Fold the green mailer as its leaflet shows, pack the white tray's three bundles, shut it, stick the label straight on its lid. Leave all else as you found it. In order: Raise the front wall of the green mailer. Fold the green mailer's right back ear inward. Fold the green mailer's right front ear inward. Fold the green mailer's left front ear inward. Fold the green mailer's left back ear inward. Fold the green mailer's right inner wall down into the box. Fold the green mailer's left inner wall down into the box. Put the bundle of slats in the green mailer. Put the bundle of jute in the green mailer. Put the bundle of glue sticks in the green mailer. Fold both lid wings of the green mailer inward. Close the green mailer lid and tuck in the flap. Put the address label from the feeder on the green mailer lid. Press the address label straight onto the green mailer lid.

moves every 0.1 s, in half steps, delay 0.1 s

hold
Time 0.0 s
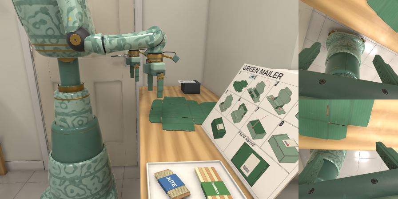C517 R507552447500600500531500405110e435498444 L480553533499600500531500405110e410495552

Le502500510
Le508498525
Le510496533
hold
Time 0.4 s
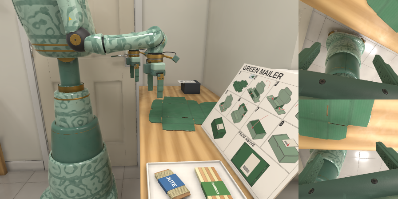C517 R507552447500600500531500405110e435497444 L480553533499600500531500405110e412494556

hold
L500498498
hold
hold
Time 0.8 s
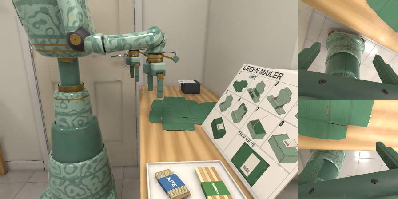C517 R507552447500600500531500405110e435497444 L480553533499600500531500405110e412494557

hold
B501495497
B504484490
B507471482
B509461475
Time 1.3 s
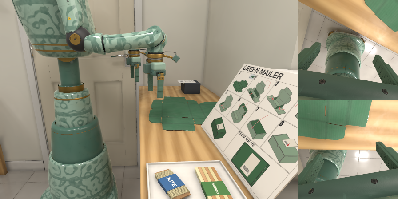C517 R508552442500600500529499404110e437497438 L482553528500600500529500404110e417494551

R502502493 B510456471
B510456471
B508461475
B506471482
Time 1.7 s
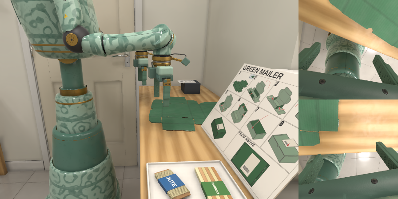C517 R513552416500600500522500402110e441497419 L495553504499600500521500402110e430494533

B504485490
hold
hold
hold
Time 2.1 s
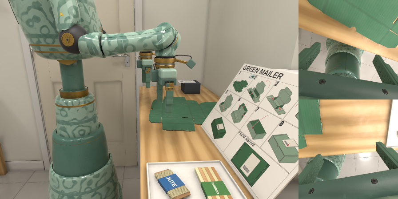C517 R514552409500600500519500402110e442497415 L498553497499600500519500402110e433494529

hold
hold
hold
L499500502
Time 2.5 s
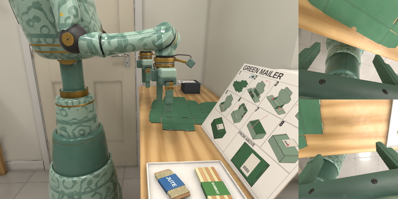C517 R514552409500600500519500402110e442497415 L498553497499600500519500402110e433494529

hold
hold
hold
hold
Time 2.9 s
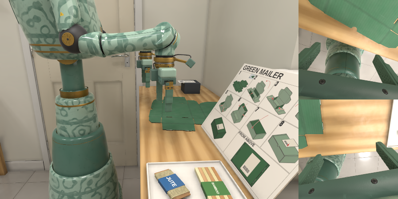C517 R514552409500600500519500402110e442497415 L497553497499600500519500402110e433494530

R498498499498500500500
R492498494494500499500
R490496486487500499500
R492496475479494497500
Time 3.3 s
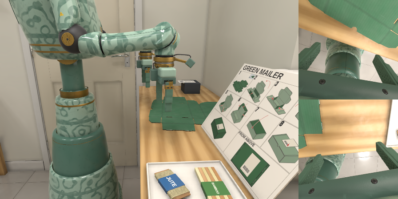C517 R513552407500600495519495402110e441498415 L497553497499600500519500402110e433494530

R502494458466482494500
R514488447454466491500
R530480445448452488500e483502490
R540470447441444488500e484502492
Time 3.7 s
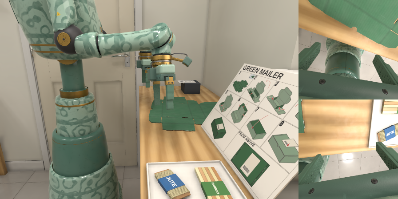C517 R514550399508595471535470411110e437498412 L497553497499600500519500402110e433494530

R551458455435436487500e483500488
R561442471427426489500e481500482
R569428495419418489500e479500481
R572418525413412491500e476500479
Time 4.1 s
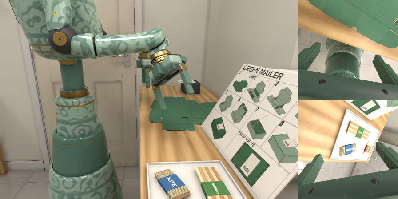C517 R526540391538571440564434462110e434498409 L497553497499600500519500402110e433494530

R571416563410406493500e478498479
R569428594409404498500e486498477
R562448619409404500500e496498474
R559452630411406497500e506498474
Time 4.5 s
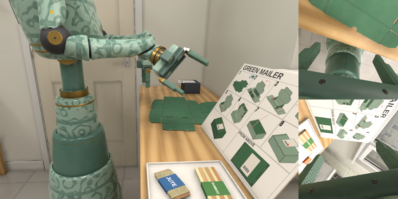C517 R541524405580530449557438553110e431498405 L497553497499600500519500402110e433494530

R555434633417412488500e514496474
R548414634422418476500e524494471
R532412636422420470500e528494470
R511424637420422468500e530492472
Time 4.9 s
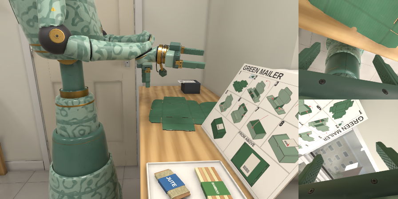C517 R553507437600500504496492600110e435497400 L497553497499600500519500402110e433494530

R490446634418424469500e530492470
R472470627414426470500e532490470
R458496611412430470500e533488467
R448518591410434471500e535486467
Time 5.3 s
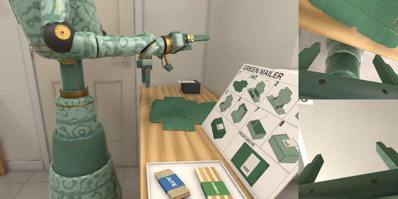C517 R549501461586498550457547577110e441495396 L497553497499600500519500402110e433494530

R445538567411436473500e535486467
R447556542411440475500e534486469
R450568514411444475500e532484471
R456572490414448476500e529484474
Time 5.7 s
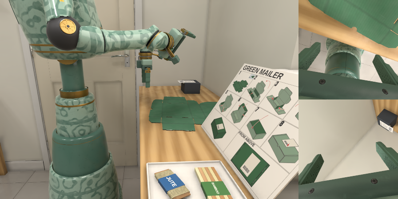C517 R537512473556531577452587500110e447493390 L497553497499600500519500402110e433494530

R463574468415452480500e527486477
R474568447417458481500e526486479
R483560432422462484500e524486482
R491550422426464485500e523486484
